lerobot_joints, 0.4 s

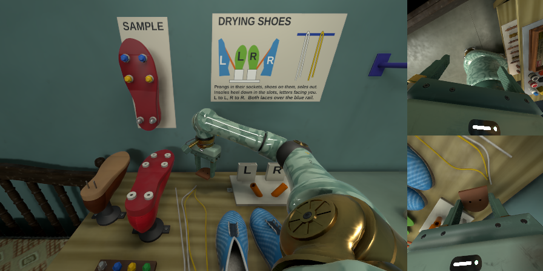R joints 51 75 -25 100 128 -132 -23, 463 -489 879, 0 -1 -100, 100 -2 0, 58. L joints 83 50 -105 141 86 -98 125, 313 177 724, 0 0 -100, 0 -100 0, 110. Torso joints 202. Base. Head -55 25. Camera 181 -76 1268, 52 -74 -42, -82 -57 0
{"right_j1.pos": 51.4, "right_j2.pos": 75.1, "right_j3.pos": -25.0, "right_j4.pos": 100.4, "right_j5.pos": 128.1, "right_j6.pos": -132.3, "right_j7.pos": -23.4, "right_grip.pos": 53, "left_j1.pos": 82.8, "left_j2.pos": 49.7, "left_j3.pos": -105.0, "left_j4.pos": 140.6, "left_j5.pos": 86.3, "left_j6.pos": -98.3, "left_j7.pos": 125.4, "left_grip.pos": 100, "t1.pos": 202.3, "forward.pos": 0.0, "left.pos": 0.0, "turn_left.pos": 0.0, "pan.pos": -55.0, "tilt.pos": 25.1}

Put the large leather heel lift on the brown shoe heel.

{"right_j1.pos": 88.2, "right_j2.pos": 70.4, "right_j3.pos": -52.0, "right_j4.pos": 96.5, "right_j5.pos": 147.8, "right_j6.pos": -149.3, "right_j7.pos": 35.6, "right_grip.pos": 44, "left_j1.pos": 82.9, "left_j2.pos": 49.7, "left_j3.pos": -105.0, "left_j4.pos": 140.6, "left_j5.pos": 86.4, "left_j6.pos": -98.3, "left_j7.pos": 125.3, "left_grip.pos": 100, "t1.pos": 201.7, "forward.pos": 0.0, "left.pos": 0.1, "turn_left.pos": 0.0, "pan.pos": -54.9, "tilt.pos": 25.1}
